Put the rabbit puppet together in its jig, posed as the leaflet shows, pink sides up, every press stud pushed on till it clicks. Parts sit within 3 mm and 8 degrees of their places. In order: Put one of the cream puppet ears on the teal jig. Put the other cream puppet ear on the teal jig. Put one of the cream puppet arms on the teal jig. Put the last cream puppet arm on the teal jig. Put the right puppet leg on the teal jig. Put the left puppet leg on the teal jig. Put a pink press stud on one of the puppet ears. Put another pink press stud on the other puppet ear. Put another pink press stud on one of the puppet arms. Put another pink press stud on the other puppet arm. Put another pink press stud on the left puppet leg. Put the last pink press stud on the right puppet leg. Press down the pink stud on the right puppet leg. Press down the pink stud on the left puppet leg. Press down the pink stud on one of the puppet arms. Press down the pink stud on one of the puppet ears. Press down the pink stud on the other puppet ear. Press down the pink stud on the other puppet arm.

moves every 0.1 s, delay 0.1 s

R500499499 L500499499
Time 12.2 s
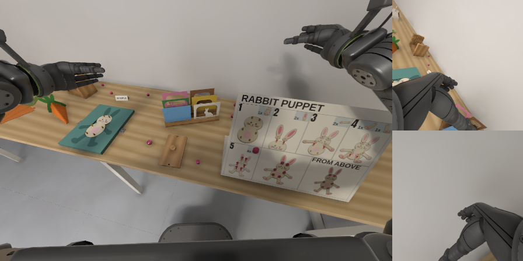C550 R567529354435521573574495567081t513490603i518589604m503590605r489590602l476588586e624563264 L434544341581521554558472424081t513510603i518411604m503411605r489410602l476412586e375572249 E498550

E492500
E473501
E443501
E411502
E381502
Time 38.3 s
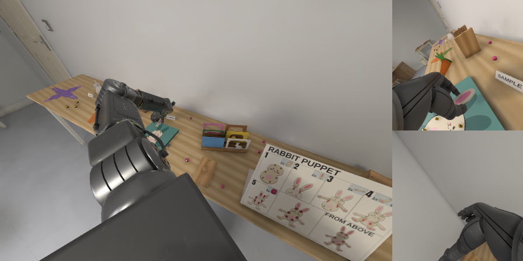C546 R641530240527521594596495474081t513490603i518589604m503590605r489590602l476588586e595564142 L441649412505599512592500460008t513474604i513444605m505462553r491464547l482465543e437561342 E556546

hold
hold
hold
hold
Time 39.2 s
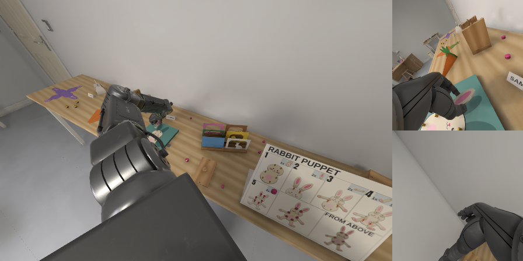C546 R641530240527521594596495474081t513490603i518589604m503590605r489590602l476588586e595564143 L437653412503599512596500473008t513474604i513444605m505462553r491464547l482465543e438565342 E556546

L499515499
L499511499
L499507498
hold
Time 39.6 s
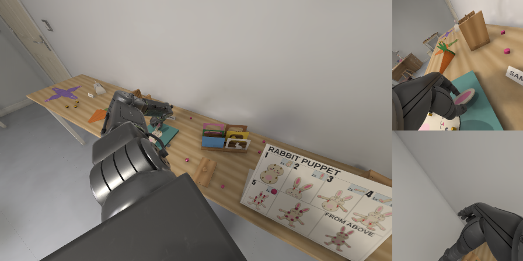C546 R641530240527521594596495474081t513490603i518589604m503590605r489590602l476588586e595564142 L437658412503599512596500473008t513474604i513444605m505462553r491464547l482465543e440570342 E556546

L499501499
L499500500
L500500500
L501500500
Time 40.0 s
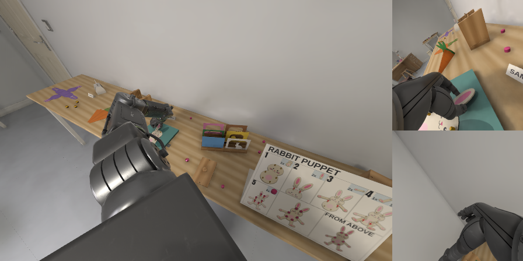C546 R641530240527521594596495474081t513490603i518589604m503590605r489590602l476588586e595564142 L437660412503599512596500473008t513474604i513444605m505462553r491464547l482465543e441571342 E556546

L501500499
L501500498
L500500498
L499500498
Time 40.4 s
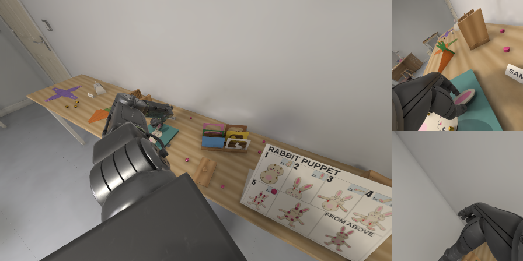C546 R641530240527521594596495474081t513490603i518589604m503590605r489590602l476588586e595564142 L437660412503599512596500473008t513474604i513444605m505462553r491464547l482465543e441572342 E556546

L498500499
hold
hold
L500500499
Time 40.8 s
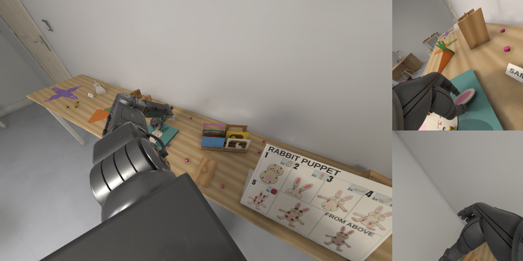C546 R641530240527521594596495474081t513490603i518589604m503590605r489590602l476588586e595564142 L437660412503599512596500473008t513474604i513444605m505462553r491464547l482465543e441572342 E556546

Lt502484495i502517494
hold
hold
hold
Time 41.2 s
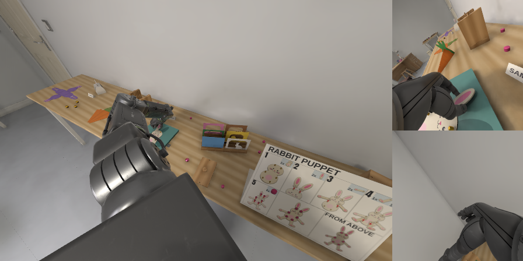C546 R641530240527521594596495474081t513490603i518589604m503590605r489590602l476588586e595564142 L437660412503599512596500473009t513474604i512445605m505462553r491464547l482465543e441572342 E556546

hold
Lt501492498i501509498
Lt499500500i500500501
Lt500501500i500499500
Lt500502500i500499500
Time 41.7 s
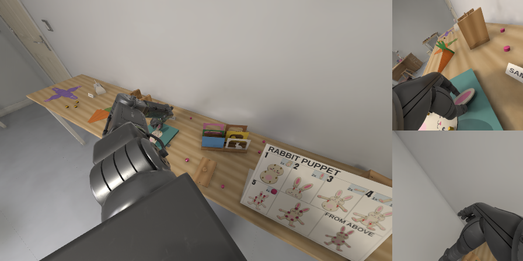C546 R641530240527521594596495474081t513490603i518589604m503590605r489590602l476588586e595564142 L437660412503599512596500473010t513476605i512443606m505462553r491464547l482465543e441572342 E556546

Lt500502500i500498499
Lt500502500i500498500
Lt500506500i500495500m500501504r500500501l500502502
Li500497500m500500505r500502505l500501502
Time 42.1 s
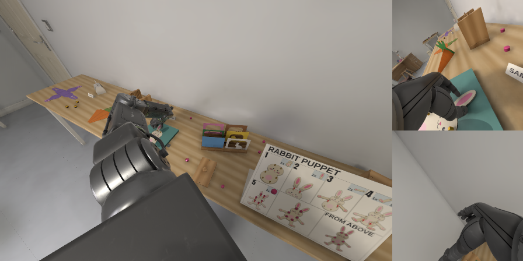C546 R641530240527521594596495474081t513490603i518589604m503590605r489590602l476588586e595564142 L437660412503599512596500473014t513478605i512441605m505462553r491464547l482465543e441572342 E556546

Lm500500505r500501504l501502505
Lm500500505
L500494499500502500500m500500504r500500502l500500502
L500486499500506500500m500501503l500500501
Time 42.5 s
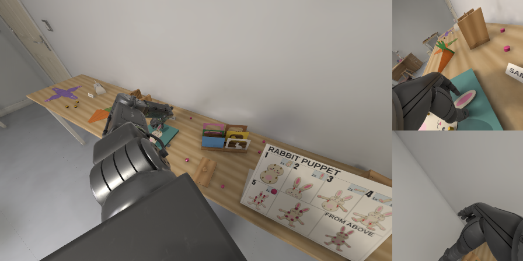C546 R641530240527521594596495474081t513490603i518589604m503590605r489590602l476588586e595564142 L437660412503599512596500473020t513483605i512438605m505463559r491465552l482467548e441572342 E556546

L502475498500514500500m500500502r500500502l500500501
L507465495500525500500l501501502
L511462492500534500500r500500502l500500501
L512466490499540500500l500500501
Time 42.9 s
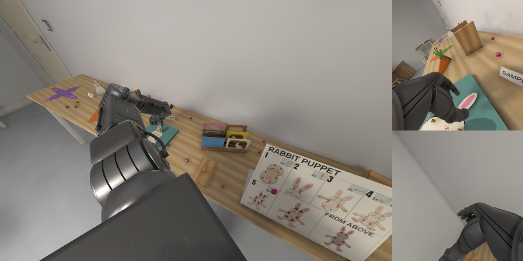C546 R641530240527521594596495474081t513490603i518589604m503590605r489590602l476588586e595564142 L438653412505599512590500457020t513483605i512438605m505463562r491465554l482467549e437564342 E556546

L513471489499542500500
L514473489499543499500r500501501
L515473488499543499500
L516472487499543499500
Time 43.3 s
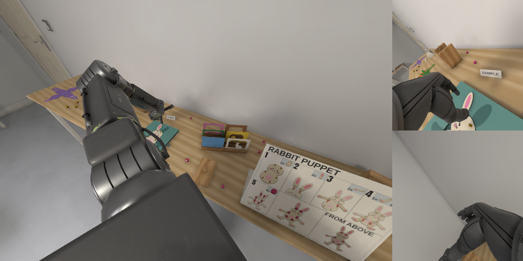C546 R641530240527521594596495474081t513490603i518589604m503590605r489590602l476588586e595564143 L443643409509599508561501421020t513483605i512438605m505463562r492466555l482467550e433546340 E556546

L517471487500543499500
L519470487500543499500
L519470486500543500500
L519470486499543500500
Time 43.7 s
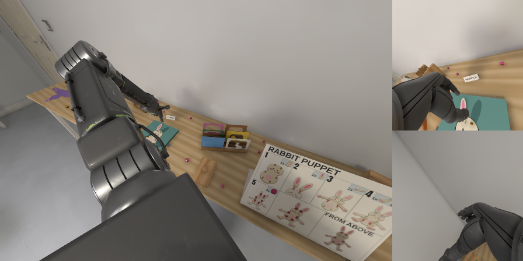C546 R641530240527521594596495474081t513490603i518589604m503590605r489590602l476588586e595564143 L448635406512599503523500403020t513483605i512438605m505463562r492467555l482467550e432535336 E556546

L519470487499543500500
L519470487499544499500
L519470488500544499500
L519469488500544499500
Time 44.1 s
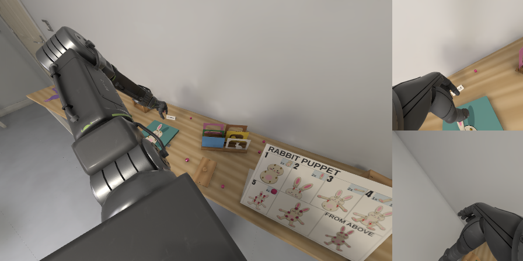C546 R641530240527521594596495474081t513490603i518589604m503590605r489590602l476588586e595564143 L455625401511599496470499405020t513483605i512438605m505463562r492467555l482467550e430528333 E556546

L519469488500543499500
L519469488500542499500
L518473489500539499500
L514477490500533500500
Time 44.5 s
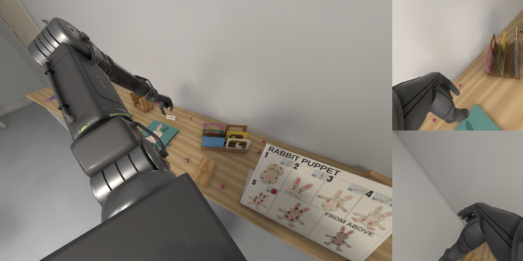C546 R641530240527521594596495474081t513490603i518589604m503590605r489590602l476588586e595564143 L462615397508599491429500429020t513483605i512438605m505463562r492467555l482467550e430524331 E556546

L510482493500524500500
L506488495500516500500
L504493497
L501497498500504499500
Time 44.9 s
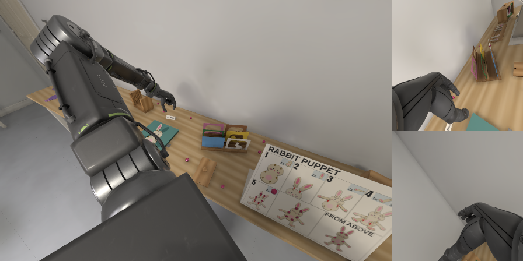C546 R641530240527521594596495474081t513490603i518589604m503590605r489590602l476588586e595564143 L465610395506599489414499449020t513483605i512438605m505463562r492467555l482467550e431523332 E556546

hold
hold
L500499499
hold
B500500499
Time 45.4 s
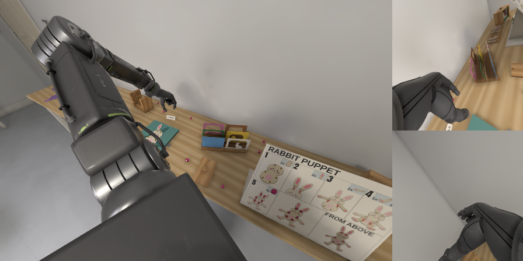C546 R641530240527521594596495474081t513490603i518589604m503590605r489590602l476588586e595564143 L465610395506599489412500453020t513483605i512438605m505463562r492467555l482467550e431523332 E556546

B502498492
B504493479
B507488463
B510484449
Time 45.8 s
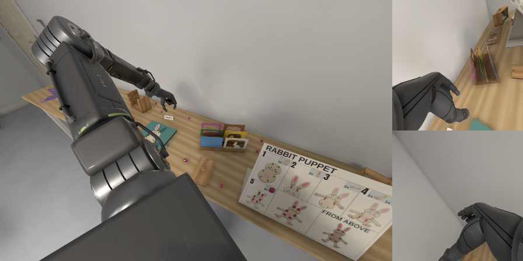C546 R641530240527521594596494474081t513490603i518589604m503590605r489590602l476588586e596564142 L466610395506599489412500453020t513483605i512438605m505463562r492467555l482467550e433523331 E556546

B512481438
B513478431
B514477427
B514477427
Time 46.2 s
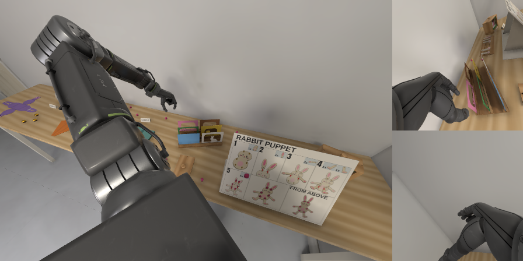C546 R641530240527521594596495473081t513490603i518589604m503590605r489590602l476588586e594564142 L466610395506599489412500453020t513483605i512438605m505463562r492467555l482467550e431523331 E556546

B513478431
B511481438
B510484449
B507488463
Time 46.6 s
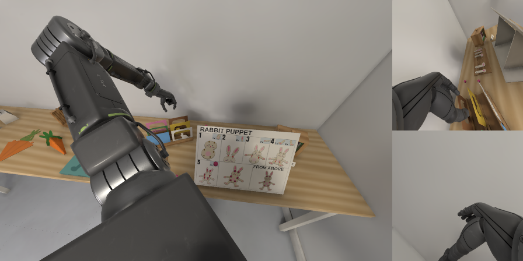C546 R640531240527521594596495474081t513490603i518589604m503590605r489590602l476588586e594564142 L465609395506599489412500453020t513483605i512438605m505463562r492467555l482467550e431523332 E556546

B504493478
B502498489
B505501488
B510501475
